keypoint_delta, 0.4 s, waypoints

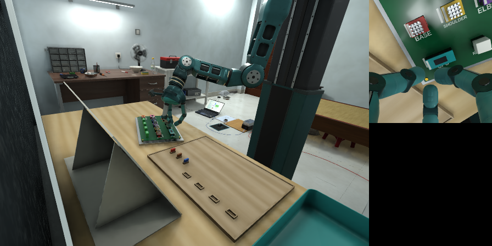R -30 320 744, 0 100 1, 61 -1 80, 13, tips 0 -16 151, 12 7 150, -12 7 150. Base. Camera 400, 3 39 92, 100 -7 0

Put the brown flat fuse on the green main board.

R530505383518500487481500512t500499501i503502502m497502502 B500500500
